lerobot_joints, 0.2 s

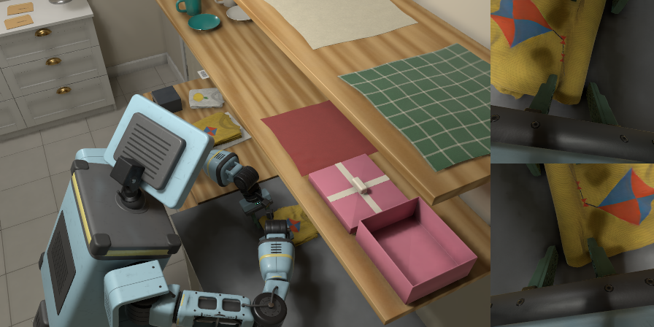R joints 108 31 -88 95 76 -65 -27, 567 -68 21, 20 32 -93, 98 0 22, 44. L joints 98 26 -75 92 69 -74 -29, 572 50 21, 20 -31 -93, -98 -1 -21, 45. Torso joints 368. Base. Camera 83 -955 1449, 27 65 -71, 91 -40 -2
{"right_j1.pos": 107.5, "right_j2.pos": 31.0, "right_j3.pos": -87.7, "right_j4.pos": 95.1, "right_j5.pos": 76.2, "right_j6.pos": -64.9, "right_j7.pos": -27.3, "right_grip.pos": 40, "left_j1.pos": 98.3, "left_j2.pos": 26.3, "left_j3.pos": -74.6, "left_j4.pos": 92.4, "left_j5.pos": 69.0, "left_j6.pos": -74.5, "left_j7.pos": -28.9, "left_grip.pos": 41, "t1.pos": 368.2, "forward.pos": 0.0, "left.pos": 0.0, "turn_left.pos": 0.0}

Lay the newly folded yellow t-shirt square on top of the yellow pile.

{"right_j1.pos": 107.5, "right_j2.pos": 31.0, "right_j3.pos": -87.7, "right_j4.pos": 95.1, "right_j5.pos": 76.2, "right_j6.pos": -64.9, "right_j7.pos": -27.3, "right_grip.pos": 33, "left_j1.pos": 98.3, "left_j2.pos": 26.3, "left_j3.pos": -74.6, "left_j4.pos": 92.4, "left_j5.pos": 69.0, "left_j6.pos": -74.5, "left_j7.pos": -28.9, "left_grip.pos": 32, "t1.pos": 368.1, "forward.pos": 0.0, "left.pos": 0.2, "turn_left.pos": 0.0}
